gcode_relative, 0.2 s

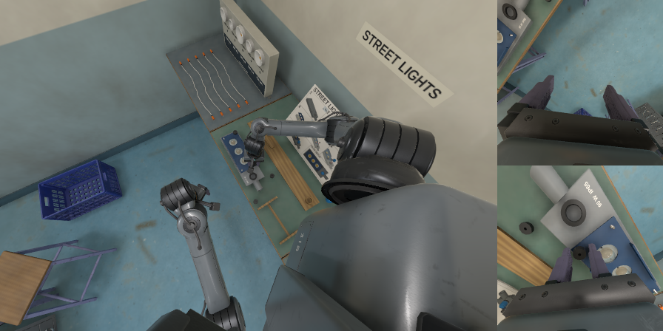R 302 -364 859, 0 0 -100, 91 41 0, 33. L 388 -53 1056, 0 0 -100, 0 100 0, 94. Base. Camera 183 -49 1725, 15 -31 -94, -91 -42 0

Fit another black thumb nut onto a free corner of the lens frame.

T1 G91 G1 X-7.2 Y0.5 Z20.7 A0.0 B0.0 C10.6 S33.2
